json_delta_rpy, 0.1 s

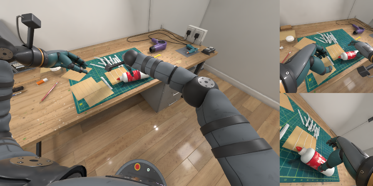R 600 186 859, 37 -2 -93, 79 53 30, 92, tips 15 -7 124, 21 101 125, 4 101 125, -12 101 122, -28 101 104. L 429 338 951, 31 -57 -76, -81 -58 10, 42, tips 15 -18 124, 21 -75 125, 4 -75 125, -12 -76 122, -28 -78 109. Camera 129 20 1211, 62 13 -77, 21 -98 0

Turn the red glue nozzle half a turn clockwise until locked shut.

{"right": {"position": {"x": -0.1, "y": 0.0, "z": -5.2}, "grip": 0.93, "thumb": {"thumb_x": 0.1, "thumb_y": 2.9, "thumb_z": 0.4}, "index": {"index_x": 0.0, "index_y": -2.5, "index_z": 0.0}, "middle": {"middle_x": 0.0, "middle_y": -2.2, "middle_z": 0.0}, "ring": {"ring_x": 0.1, "ring_y": -3.0, "ring_z": 0.1}, "little": {"little_x": 0.0, "little_y": -2.2, "little_z": 1.3}}, "left": {"position": {"x": 0.7, "y": -0.1, "z": -0.1}, "rotation": {"roll": -0.5, "pitch": -0.1, "yaw": 0.3}}}
